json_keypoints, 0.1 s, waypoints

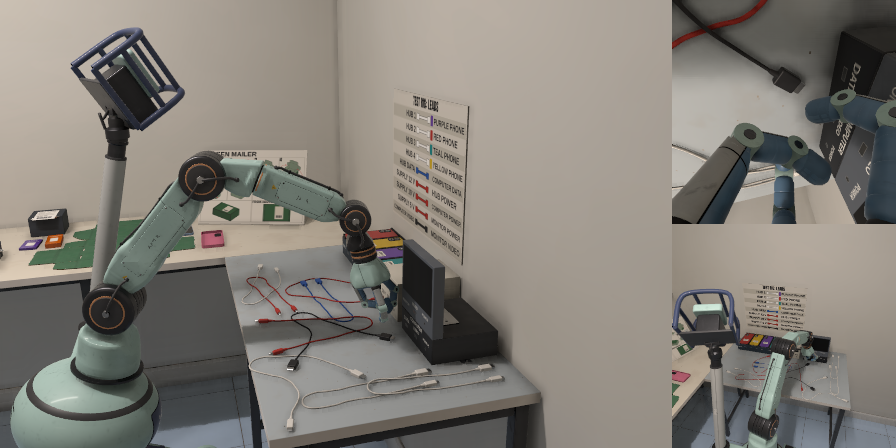R 577 -146 61, 20 -12 -97, 82 -52 24, 38, tips 0 27 100, 24 14 132, -23 14 133. Base. Camera 171 -1407 710, 22 93 -30, 97 -24 -2
{"arm": {"points": [552.8, -131.5, 177.4, 553.4, -131.1, 53.9, 601.1, -161.4, 67.7], "thumb": [0.0, 27.3, 99.5], "index": [23.5, 13.8, 132.4], "middle": [-23.1, 13.5, 132.5]}, "base": [0.0, 0.0, 0.000]}

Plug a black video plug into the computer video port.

{"arm": {"points": [555.7, -125.6, 157.1, 556.3, -125.3, 33.7, 602.9, -155.8, 47.2], "thumb": [0.0, 27.8, 101.6], "index": [24.1, 14.2, 132.6], "middle": [-22.8, 13.5, 132.6]}, "base": [0.0, 0.1, 0.000]}
